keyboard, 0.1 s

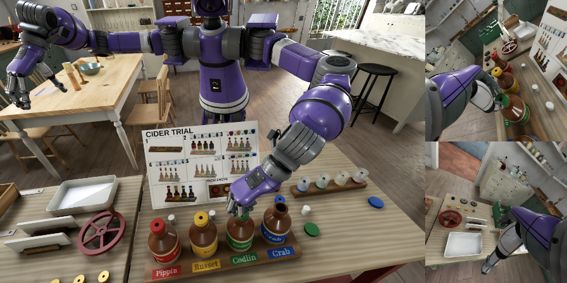R -518 233 537, 0 100 0, -36 0 -93, 96, tips 15 -12 123, 21 106 124, 4 106 125, -13 107 122. L 63 440 277, 0 100 0, 94 0 33, 20, tips 14 -28 126, 24 -64 126, 6 -63 126, -10 -40 66. Base. Camera 643, -2 62 78, 100 4 0

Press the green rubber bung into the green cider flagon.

L> d3 r3 w2 thumb 0 2 -1 index -1 -2 -1 middle 0 -3 0
